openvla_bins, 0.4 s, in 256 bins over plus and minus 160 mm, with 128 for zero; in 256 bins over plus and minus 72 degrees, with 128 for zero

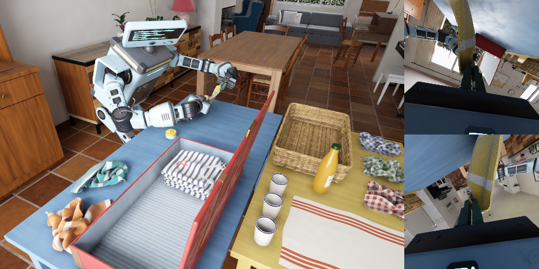R 24 -184 1360, 40 -32 86, -85 -47 23, 5. L 109 -276 1509, -44 60 -66, 88 44 -19, 4. Base. Camera 740, 4 -84 -54

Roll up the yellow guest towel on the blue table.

128 124 125 140 119 153 0 128 124 125 141 110 148 0 128 128 128
